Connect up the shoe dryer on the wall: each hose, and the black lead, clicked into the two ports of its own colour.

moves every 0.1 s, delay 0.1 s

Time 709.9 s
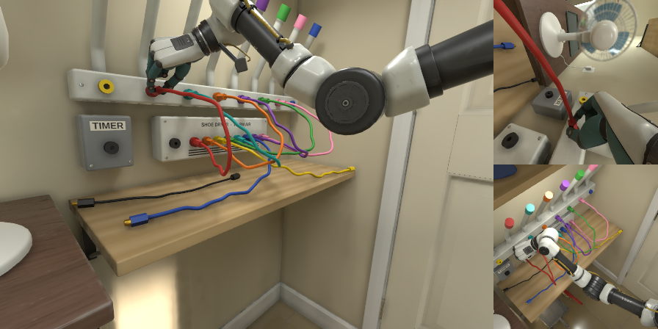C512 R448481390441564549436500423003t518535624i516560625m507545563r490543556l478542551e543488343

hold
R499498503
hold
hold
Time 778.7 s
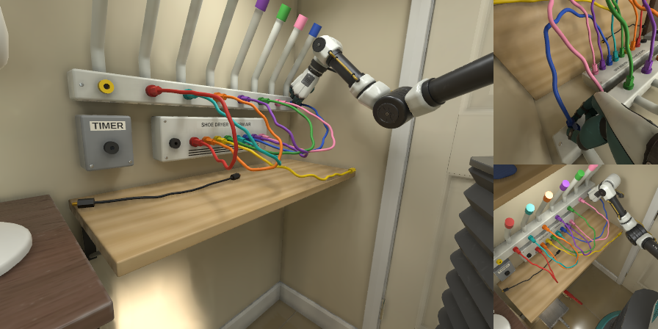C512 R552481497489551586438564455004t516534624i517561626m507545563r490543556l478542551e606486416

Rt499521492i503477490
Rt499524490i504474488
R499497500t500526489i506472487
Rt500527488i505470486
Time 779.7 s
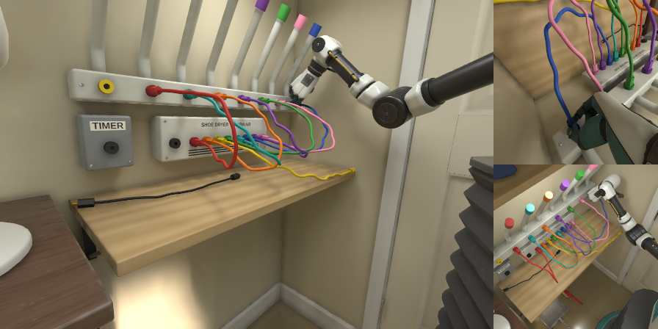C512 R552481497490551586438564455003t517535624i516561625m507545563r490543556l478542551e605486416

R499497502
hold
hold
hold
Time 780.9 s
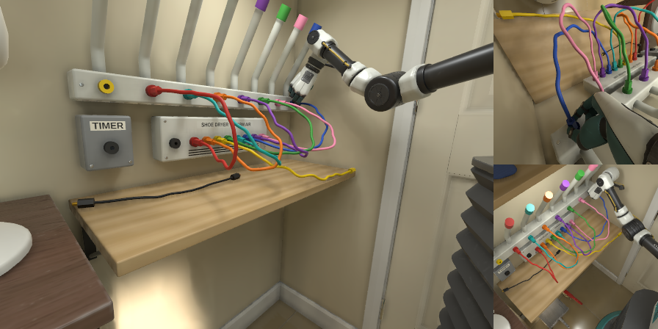C512 R551481499483560578452564440002t519537623i516562626m507545563r490543556l478542551e597474417

hold
hold
hold
R497498502t500519492i504476490
R498499500t500507498i501491498
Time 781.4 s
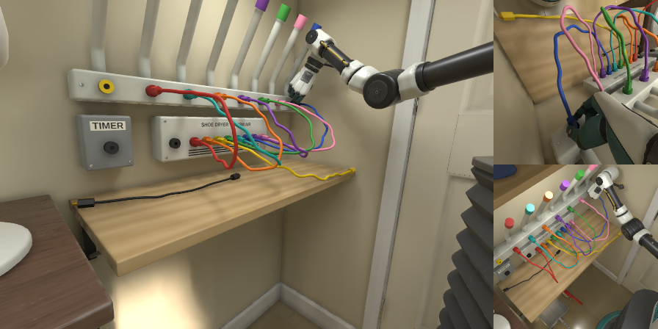C512 R551480499483560578452564440002t520537623i518562626m507545563r490543556l478542551e597474417

R499501499t499499500i499501500
R502502497t498497500i496503500
R501502497t498496500i498505500
R502501496
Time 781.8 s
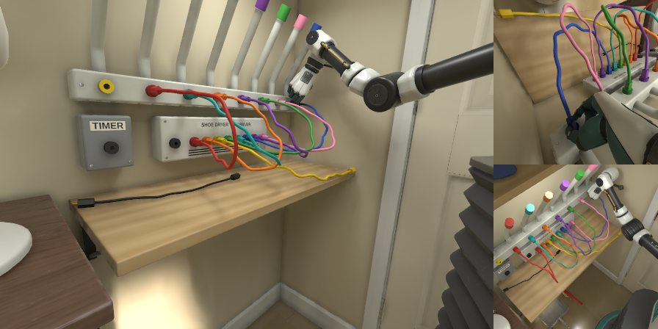C512 R551481499483559579451564441009t519531623i516566626m507545563r490543556l478542551e598476417

hold
R502497496
R503495494t501501499
R504492489500500502500t501502499
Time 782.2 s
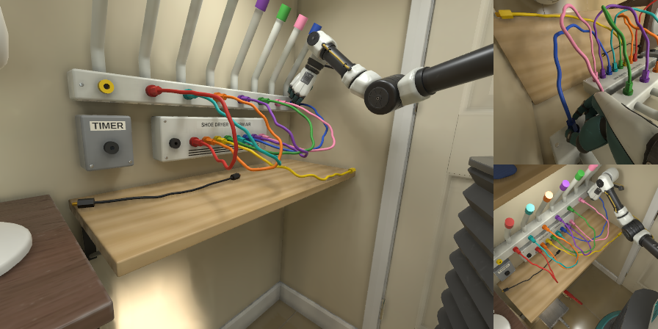C512 R551481497483559578451564441011t519530623i516568626m507545563r490543556l478542551e599477417

R505487481500499505500
R504484475499498508500
R501485470498496511500
R495488469497496513500t498498501i499499499m500499505r500498504l500500503
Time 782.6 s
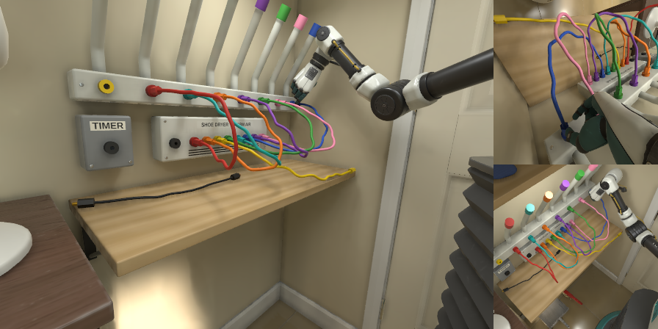C512 R551476488474558577446558439010t519532623i516568626m507545563r490543556l478542551e608482419

R489492470497495514500t497496501m500500506r500499503l500499503
R484496470497495514500t497496501m500500506r500498507l501498506
R480502472498495514500t498497501m500500502r500499504
R478507476498496514500m500500502r500500504l500500503
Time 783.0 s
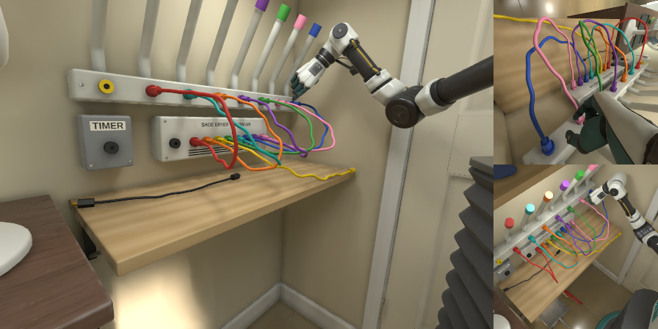C512 R545476478460554574441546434014t516527624i515567625m507545569r490541563l479540557e619486420

R481512485498497511500m500500502r500500502l500500502
R487514493498498507500t499500500r500500502
R493513499499498504500m499500502
R497509501500499502500m499500502r500499501l500500501
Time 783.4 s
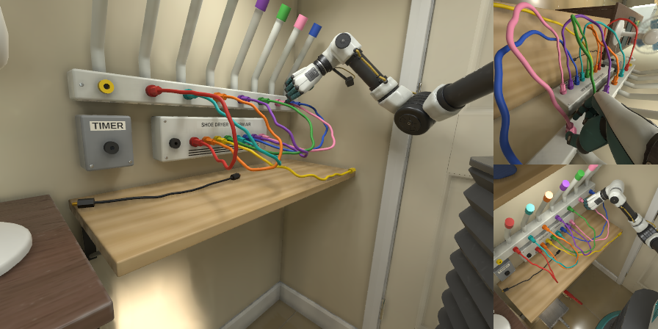C512 R539481476453552572439540431014t515527624i515567625m506544572r490541565l479540559e624490419

R500505502m500500502r500499501
Rl500499501
Rm500500501r500500501
Rm500499501
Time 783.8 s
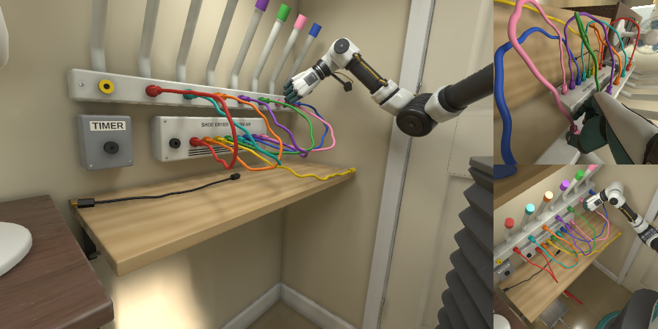C512 R539483477453551572439540432013t515527624i515567625m506543574r490540566l478539560e625491418

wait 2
Rt500504500i500496500m500500501
hold
Rt500504500i500495500
Rt500504500i501495500
Ri501495500
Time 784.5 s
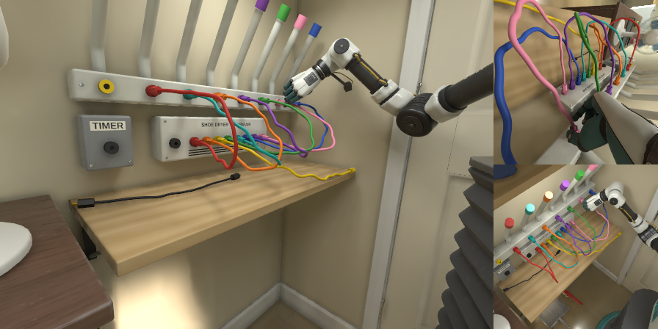C512 R540483477453551572439540432007t515531624i515563625m506543574r490540566l478539560e625491419

Rt500504500i501495500
Rt500504500i500495500
Rt500504500i500495500
Rt499504500i500495500
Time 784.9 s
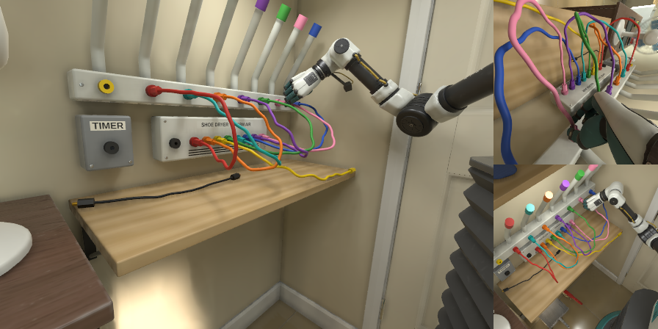C512 R540483477453551572439540432000t515535625i516557626m506543575r490540566l478539560e625491418

Rt500505500i501494500
Rt500507499i501493499
Ri501498499
Rt501516495i503485495m500500498r500500499l501501499
